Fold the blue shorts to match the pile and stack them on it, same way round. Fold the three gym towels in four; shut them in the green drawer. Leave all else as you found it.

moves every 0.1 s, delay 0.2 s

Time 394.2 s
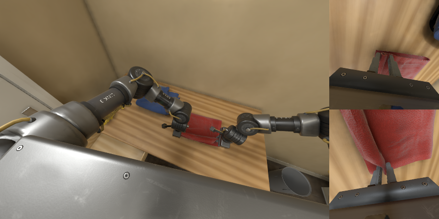C556 R584679312507597522530477593028e629573287 L519679327507597522529477593029e469577337 E512556

R501483503496499501500 L499483500497500497500
R500481503496500501504e501482505 L500481499496501497504
R501481503497500501500e501482504 L500482500497500497500
R501484502497500501500 L500484499497500498500
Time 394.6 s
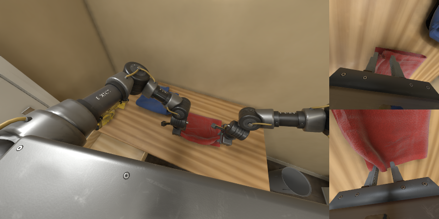C556 R585673313505599516530483594038e629567288 L519673327510598517529481594038e465573340 E512556

R501487502 L499487499498500498500
R501490502498500500500 L500490500
R500494501499500500500 L500494500499500499500
R500498501500500500503 L500498500499500500503
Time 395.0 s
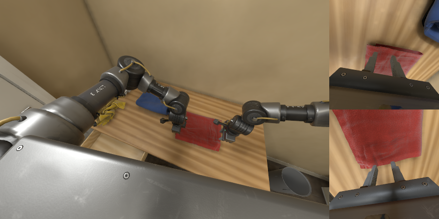C556 R585667314504599514530486594038e630563289 L519667327513598514529482594038e462570341 E512556

R500500500 L499500500
hold
hold
hold
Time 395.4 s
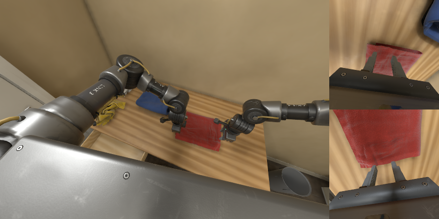C556 R585666314504599513530486594041e630562289 L519666327513598513529483594041e461569342 E512556

hold
R498502494 L499503497500500501500
R496505488499500500496 L499505494499500502495
R495508484498500501500 L499508490499500503500
R494509482498500501493 L499509489499500503493
